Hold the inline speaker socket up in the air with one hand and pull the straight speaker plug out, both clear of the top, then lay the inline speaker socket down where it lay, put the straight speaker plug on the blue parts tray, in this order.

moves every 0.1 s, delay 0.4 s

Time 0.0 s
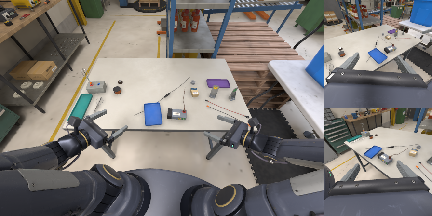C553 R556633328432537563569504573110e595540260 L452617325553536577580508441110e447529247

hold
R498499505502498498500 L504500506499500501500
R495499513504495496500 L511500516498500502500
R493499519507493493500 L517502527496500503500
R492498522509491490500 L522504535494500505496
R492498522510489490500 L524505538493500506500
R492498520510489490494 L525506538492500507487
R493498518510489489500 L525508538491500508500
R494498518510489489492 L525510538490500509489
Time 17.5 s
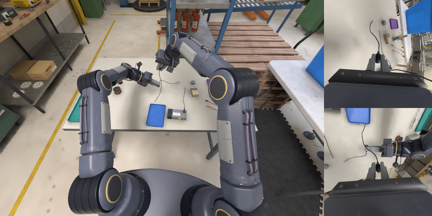C553 R496618408460584536409461489012e544559312 L495655415581558511558426465014e440584339

R502497488
R503495476500499500500
R504493465499498499500
R505494460498498499500 L502499499
R506495457497498499500 L507501500501501504500
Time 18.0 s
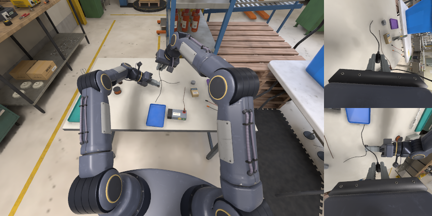C553 R496618407460584536409461489012e544559312 L495656415581558511558426466014e440584339

R506496456497497499500 L512503500502503508500
R508498457497497499500 L515505500503505512500
R509500457496497499500 L515508501504505515500
R510502458496497499500 L514508502504505516500
R510505457496496499500 L513508501504506516500
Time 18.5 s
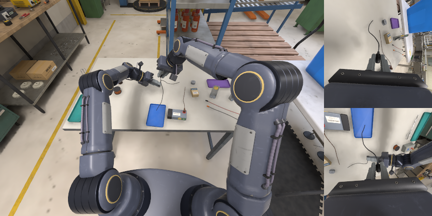C553 R498615387460586532409462487012e551546300 L497656415579561511560429464014e441583340

R510510459496496499500 L510508500504506516500
R511515460496497499500 L509509501505505516500
R511520465497497499500 L508509501505505516500
R511525467497496499500e507498492 L508510500504506516500
R510530472496497499500e504500499 L507510500504506516500
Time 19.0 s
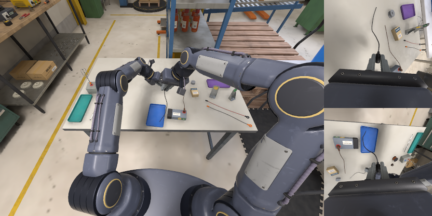C553 R503617364459588524409462483012e558537286 L504661417560580508573450452014e455583340

R508534476496497499500e502503506 L507511500504505516500
R506536482497497499500 L506512501504505516500
R506539487498497499500 L506513501504506516500
R504540491498498499500 L505514500504506515500
R502540494498498500500 L505517500504505515500
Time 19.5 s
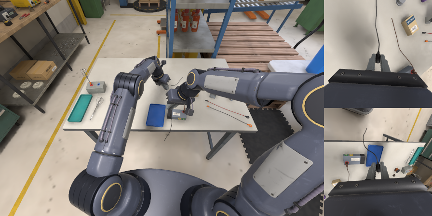C553 R508630347459590516409463480012e564535279 L508666417534594510578478441014e470585339

R501533497499498500500 L504518500503504511500
R501525498499499499500 L503518500502503507500
R500513499 L502514499
R500503499500500500500 L501510498
L500505499
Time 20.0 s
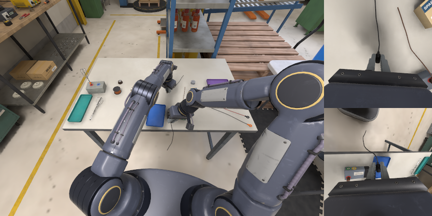C553 R511652342460591510410463477012e563540290 L511675418507599515574505433014e483594338

L499503499500500500516
L499501499
hold
hold
hold
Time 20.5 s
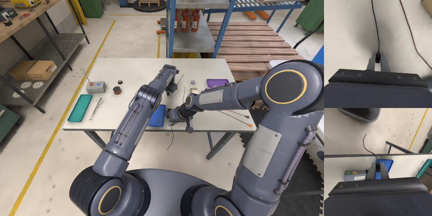C553 R511657342460591509410463477012e563543295 L512681419503599516572508431014e486600338

hold
R499500499
hold
hold
hold
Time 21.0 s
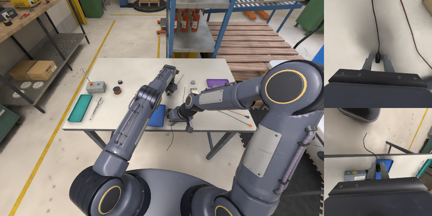C553 R511657342460591509410463477012e563543295 L512682419503599516572508431030e486601338

hold
hold
R499500500 L499499498
L498499498
hold
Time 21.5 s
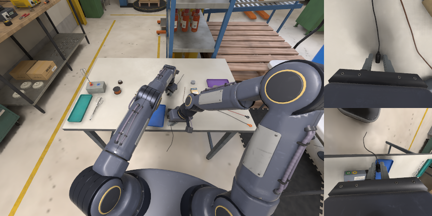C553 R511657342460591509410463477012e563543295 L512681419503599516572508431030e486601338

hold
L500499499
L499497498
L497487497
R498499500 L493475495
R491499505 L483465495501500500500
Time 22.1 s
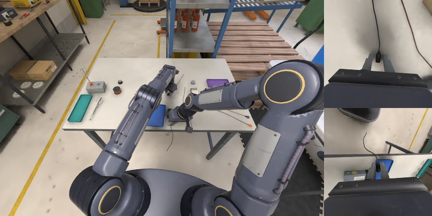C553 R510658342460591509410463477012e563543296 L512681418503599516572508431030e486600338

R484500513 L473462495502500500500
R478502522500501497500 L464466495503500501500
R477505528499502494500 L459472495503500501500
R478507532498502491500 L455476496504499501500
R482509533497503489500 L454480496505499502500
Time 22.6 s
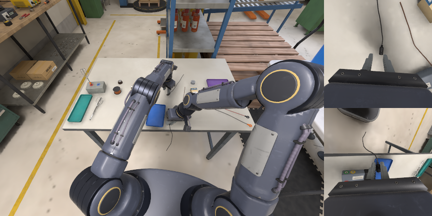C553 R508658344460591509410463477012e561544296 L506670417503599517572509431030e484589336

R485512534497504487500 L451483496506500502500
R487515532497504486500 L451486496506500502500
R489519531497503486500 L451488495505499502500
R492522529497503487500 L452490494505499501500
R494524524497503490500 L451492494505500501500
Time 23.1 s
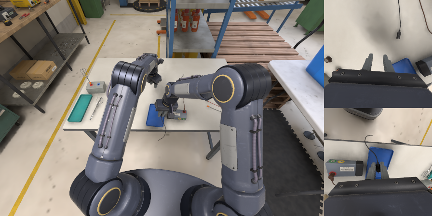C553 R497662361475597506404476482012e542551305 L483656415501597525572516433030e475568330

R495525519498502493500 L452493493505500501500
R498520513 L460494494503500501500
R499514507 L469495494502500501500
R500508503 L485497496
R501505502
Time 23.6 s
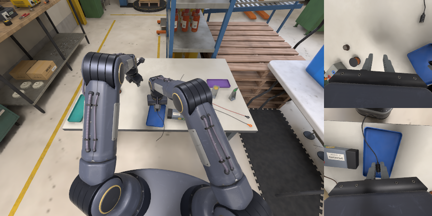C553 R492674376498600500401498489012e521571314 L456651413499594535572525435030e461557324

R501504501
R501503499500500500516
R500500499
hold
hold
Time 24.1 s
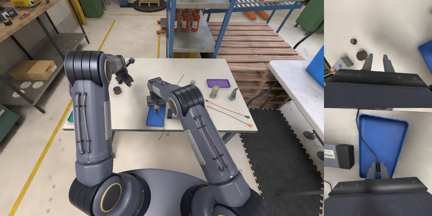C553 R491680380500600500401500489012e519581318 L445650411499593537572527436030e453554322

hold
hold
hold
hold
hold
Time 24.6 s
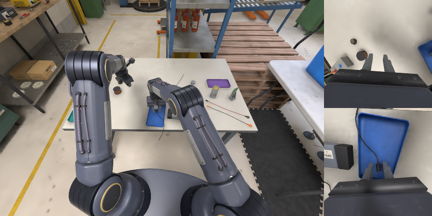C553 R491681380500600500401500489028e519582318 L445650411499593537572527436030e453554322

hold
R502499499 L502499499
hold
hold
hold
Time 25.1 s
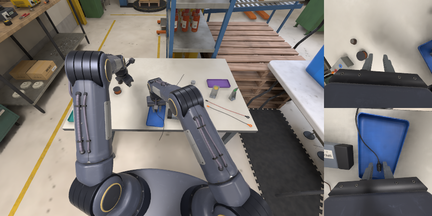C553 R491681380500600500401500489028e519582318 L445650411498593537572527436030e453554322

hold
hold
hold
hold
hold
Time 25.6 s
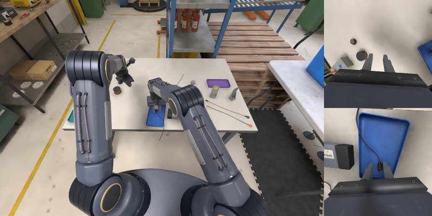C553 R492681380500600500401500489028e519581318 L445650411498593537572527436030e454554322

hold
R501487498501500500500
R502474497502500501500
R503467496508500503500
R504466495513500506500
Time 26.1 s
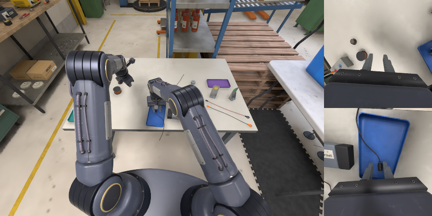C553 R492681380500600500401500489028e519581318 L445650411499593537572527436030e454554322

R505466492516500507500
R508471490516500507500
R510479487513500506500
R511486485509500504500
R507493489505500502500
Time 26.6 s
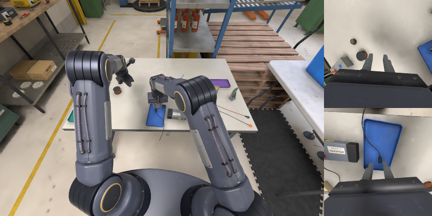C553 R493666379494599515401495489028e522567312 L445650411499593537572527436030e454554322

hold
hold
hold
hold
R501499499
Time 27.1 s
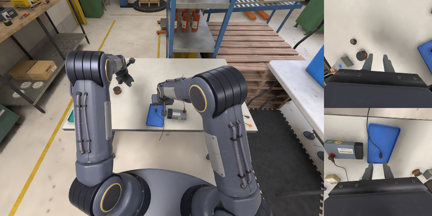C553 R497658373486593533401489487028e528551300 L445650412499593537572527436030e453554323

hold
hold
hold
hold
hold
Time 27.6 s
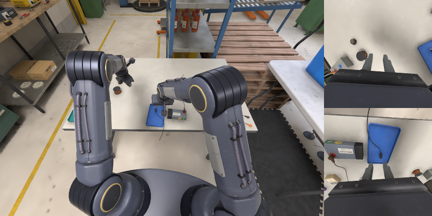C553 R497658373486594532401489488028e528551300 L445650412498593537572527436030e454554323

hold
hold
hold
hold
hold
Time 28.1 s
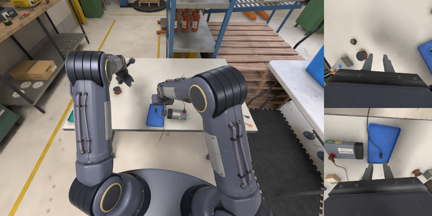C553 R497658373486594532401489488028e529551300 L445650412498593537572527436030e454554323

done
